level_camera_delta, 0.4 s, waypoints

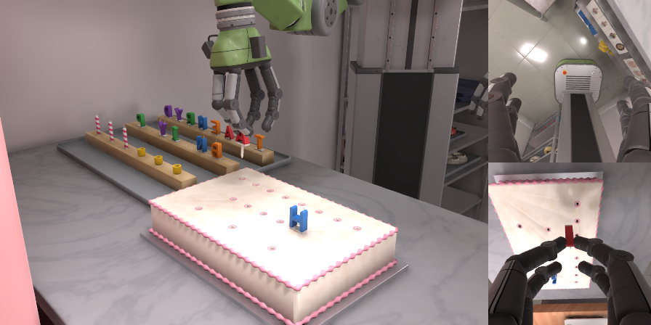R 5 235 773, 11 99 -12, 75 -1 66, 5, tips 18 -10 146, 18 11 147, -18 19 147, -18 -19 147. L 503 255 909, 0 100 0, -100 0 4, 126, tips 18 74 147, 18 -74 147, -18 -74 147, -18 74 147. Base. Camera 414, 0 36 93, 100 1 0

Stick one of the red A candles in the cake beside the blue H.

R551515375499500500495t500507497i500489496m500500500r500500500 L500500500500500500500 B500500500
